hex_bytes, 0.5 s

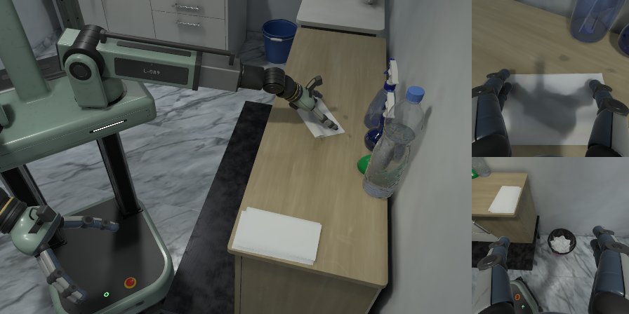R -256 648 374, 78 60 -16, -18 -3 -98, 126, tips 0 -75 146, 12 74 147, -12 74 147. L 291 802 996, 74 64 23, 25 6 -97, 125, tips 0 71 145, 12 -70 147, -12 -71 146. Camera 1749, 0 71 70, 100 -1 0

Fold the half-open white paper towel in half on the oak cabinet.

8008008008008008000008008008008008008008008008008177848398008008002248007F27FE800800800800800800
